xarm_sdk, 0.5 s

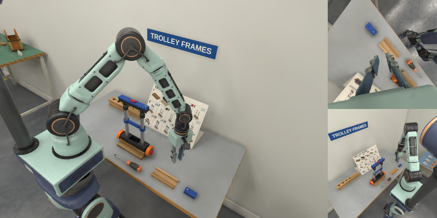R 352 -325 185, 0 0 -100, -90 44 0, 26. Base. Camera -261 -598 974, 69 41 -60, 55 -83 6
arm.set_servo_cartesian([352.3, -325.1, 185.5, 179.8, 0.1, -116.3])
arm.set_gripper_position(160)
base.move(0.0, 0.0, 0.0)

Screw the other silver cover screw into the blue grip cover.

arm.set_servo_cartesian([331.0, -413.4, 84.1, 180.1, -0.1, -92.1])
base.move(0.0, 0.2, 0.0)
